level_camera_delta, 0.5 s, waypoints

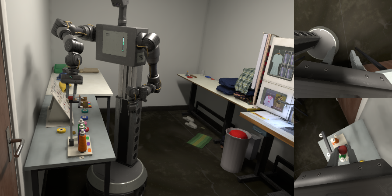R -394 424 1205, 3 92 -39, -100 0 -8, 27. L -22 656 1485, 21 98 -1, -7 0 -100, 46. Base. Camera 750, 3 31 95, 100 -9 0

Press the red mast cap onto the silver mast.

R499507499500485500491 L501500500500501500500 B500500500
